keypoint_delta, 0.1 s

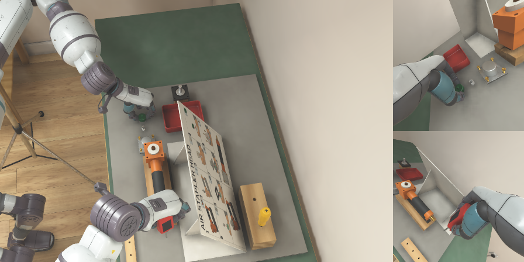R -66 1194 421, 0 100 1, 87 -1 50, 35, tips 22 29 153, 30 84 154, 6 85 154. L -169 1433 887, 1 100 -1, -98 1 -18, 11, tips 22 -36 153, 23 -81 154, 9 -56 79. Base. Camera 1465, 2 87 50, 100 -2 0

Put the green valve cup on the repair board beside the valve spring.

R500499500513500507487500493t503537488i499475492m501486495 L500501500511499502489499498t500496499i501504499m500501501 B500500500
